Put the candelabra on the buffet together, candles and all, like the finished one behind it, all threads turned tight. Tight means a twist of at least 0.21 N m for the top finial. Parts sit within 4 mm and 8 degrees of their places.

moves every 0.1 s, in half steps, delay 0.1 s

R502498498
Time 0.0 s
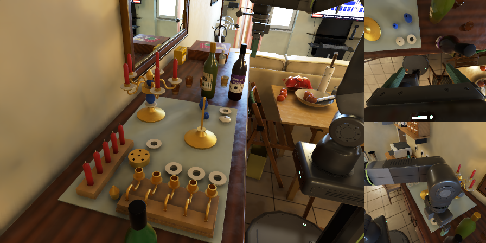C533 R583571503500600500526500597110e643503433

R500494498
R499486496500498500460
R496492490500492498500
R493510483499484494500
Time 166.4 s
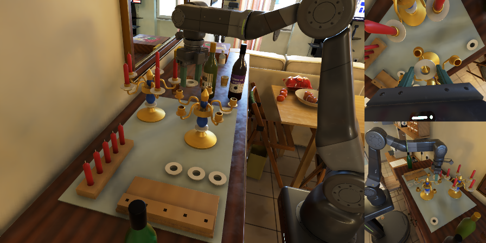C533 R514585446499600498578502563057e577512380

R581500557
R563504544
R539514526
R520524513
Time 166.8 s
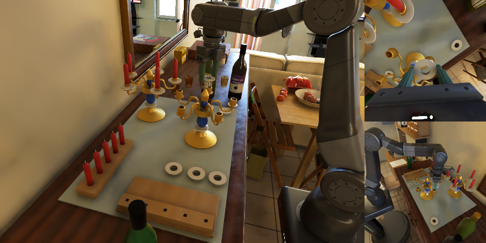C533 R530586458499600497578503563057e583511384

R509522503
R504512499
hold
hold
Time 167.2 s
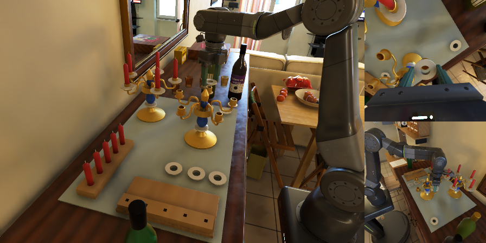C533 R532590459499600497578502563057e583512386

R499498496
hold
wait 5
R504500497
R504504497
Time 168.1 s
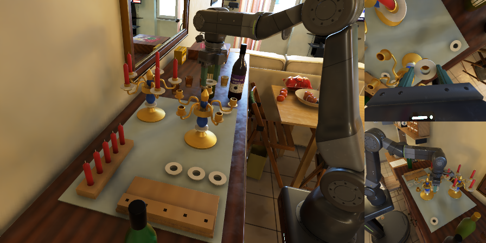C533 R531590459499600497578502563057e583512386

R504506497
R502508498502500502500
R502508498
R501508496
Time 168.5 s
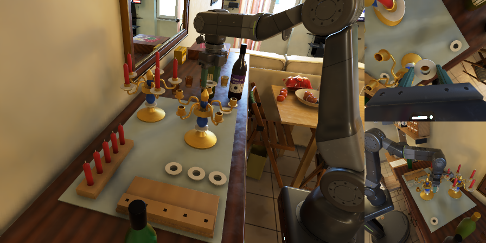C533 R532592459499600498578502563057e583512386

R501510496
R502510498
R502508498
R502508498
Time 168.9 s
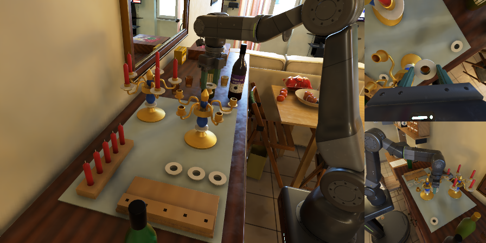C533 R532594459499600498578502563057e583512386

R501508496
R501508496
R501508496
R502508498
